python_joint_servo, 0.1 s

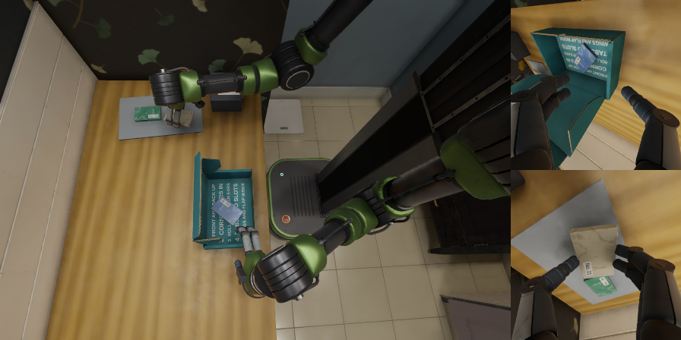R joints -15 25 75 -38 -109 -64, 621 -147 912, 19 0 -98, 28 96 5, 48, tips 0 -32 144, 12 34 146, -12 32 146. L joints 27 -7 129 -1 -102 -115, 424 305 998, 27 -50 -82, 15 86 -48, 75, tips 0 47 145, 12 -45 146, -12 -45 146. Torso joints 702. Base. Camera 434 331 1675, -8 -33 -94, -100 5 7
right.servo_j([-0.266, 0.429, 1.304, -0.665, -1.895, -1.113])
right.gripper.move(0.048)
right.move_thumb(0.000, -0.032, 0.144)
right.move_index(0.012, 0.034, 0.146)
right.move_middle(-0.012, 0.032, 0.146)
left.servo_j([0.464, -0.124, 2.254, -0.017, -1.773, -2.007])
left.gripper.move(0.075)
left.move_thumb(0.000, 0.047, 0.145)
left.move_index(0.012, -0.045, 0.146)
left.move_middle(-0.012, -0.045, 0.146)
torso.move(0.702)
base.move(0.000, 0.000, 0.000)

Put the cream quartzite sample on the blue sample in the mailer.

right.servo_j([-0.265, 0.418, 1.355, -0.669, -1.911, -1.127])
right.gripper.move(0.031)
right.move_thumb(0.000, -0.009, 0.137)
right.move_index(0.012, 0.014, 0.142)
right.move_middle(-0.012, 0.014, 0.142)
left.servo_j([0.464, -0.123, 2.252, -0.018, -1.772, -2.007])
left.move_index(0.012, -0.046, 0.146)
